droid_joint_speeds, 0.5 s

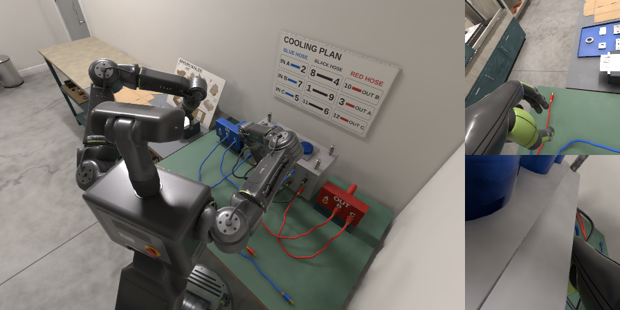R joints 101 13 -125 72 -80 98 -17, 518 -182 77, 2 -1 -100, -33 -94 0, 10, tips 15 33 124, 23 60 126, 5 55 124, -10 43 56, -22 41 51. L joints 132 23 -120 100 -63 104 -6, 435 169 271, 16 -9 -98, 34 -93 14, 31, tips 15 -24 124, 24 -70 125, 6 -69 125, -10 -40 66, -21 -39 60. Torso joints 448. Base. Camera -246 -342 922, 66 28 -70, 41 -91 2

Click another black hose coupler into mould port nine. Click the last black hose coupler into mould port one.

[-0.01, -0.01, 0.00, -0.07, -0.01, 0.00, -0.04, 1.00, 0.000, 0.000, 0.000, 0.000, 0.000, 0.000, 0.000, 0.000, 0.000, 0.000, 0.000, 0.000, 0.000, 0.000, 0.000, 0.00, 0.00, 0.00, 0.00, 0.00, 0.00, 0.00, 0.68, 0.000, 0.000, 0.000, 0.000, 0.000, 0.000, 0.000, 0.000, 0.000, 0.000, 0.000, 0.000, 0.000, 0.000, 0.000, 0.000, 0.000, 0.000, 0.000]
